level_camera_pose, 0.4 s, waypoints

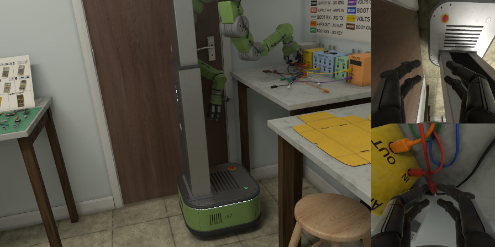R 619 410 1997, 38 79 48, -92 39 8, 16, tips 18 -16 147, 18 16 147, -18 15 147, -18 -16 147. L 96 705 1960, -24 97 -5, 19 0 -98, 50, tips 18 33 146, 18 -33 146, -18 -33 146, -18 33 146. Base. Camera 1305, -4 35 94, 99 10 0
R655602749538579548408539508016t500500500i500500500m500500500r500500500 L524676740476597495519500402050t500500500i500500500m500500500r500500500 B500500500

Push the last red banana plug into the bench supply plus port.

R655602749538579548408539508015i500498500m500490499r500508500 Li500500501m500500501r500500501
